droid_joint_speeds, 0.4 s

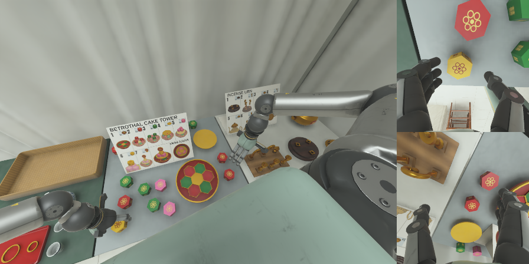R joints 91 82 -114 126 -70 -14 19, 345 -394 165, 1 -1 -100, -39 92 -1, 126, tips 0 -75 145, 23 74 147, 0 74 147, -23 74 147. L joints 80 59 -124 125 -55 -27 -133, 319 283 71, 0 0 -100, -19 -98 0, 83, tips 0 52 145, 23 -49 146, 0 -49 146, -23 -49 146. Torso joints 828. Base. Camera 123 -31 788, 56 -26 -79, -42 -91 0

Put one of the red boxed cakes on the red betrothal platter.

[0.00, 0.01, 0.00, 0.01, 0.00, 0.00, 0.00, 0.00, 0.000, 0.000, 0.000, 0.000, 0.000, 0.000, 0.000, 0.000, 0.000, 0.000, 0.000, 0.000, 0.00, 0.00, 0.00, 0.01, 0.00, -0.01, 0.00, 0.35, 0.000, 0.000, 0.000, 0.000, 0.000, 0.000, 0.000, 0.000, 0.000, 0.000, 0.000, 0.000, 0.000, 0.104, 0.061, -0.350]
